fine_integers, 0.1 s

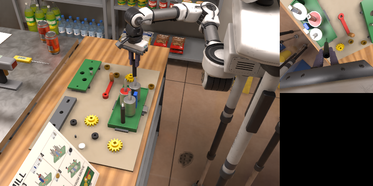R 592 -130 201, -2 1 -100, 94 -34 -2, 19. Base. Camera 372 836 938, 14 -72 -68, -98 -22 3
59153,-12974,20111,-25621,-17891,122,1914,0,0,0

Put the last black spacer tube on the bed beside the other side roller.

59039,-12944,19711,-25723,-17970,-28,0,3,-1,0
